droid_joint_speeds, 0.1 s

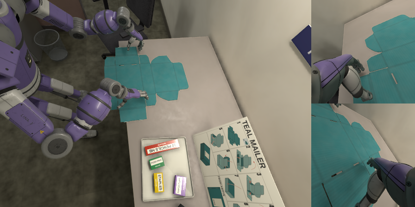R joints 52 43 -47 113 28 -75 23, 476 -179 35, -3 -24 -97, 91 39 -13, 96, tips 15 -36 106, 21 130 107, 4 130 109, -13 131 104. L joints 49 16 -10 94 16 -96 27, 530 210 50, -26 -16 -95, -93 -23 29, 67, tips 15 -5 125, 21 -87 126, 4 -88 125, -12 -89 122. Torso joints 455. Base. Camera 480 -537 810, 15 40 -91, 98 -16 9

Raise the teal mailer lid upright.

[0.01, -0.23, -0.30, 0.09, -0.26, 0.23, -0.29, 0.00, 0.000, 0.000, 0.000, 0.000, 0.000, 0.000, 0.000, 0.000, 0.000, 0.000, 0.000, 0.000, 0.13, -0.13, 0.31, -0.34, 0.13, 0.01, 0.27, 0.30, 0.000, 0.000, 0.000, 0.000, 0.000, 0.000, 0.000, 0.000, 0.000, 0.000, 0.000, 0.000, 0.007, 0.000, 0.000, 0.00]
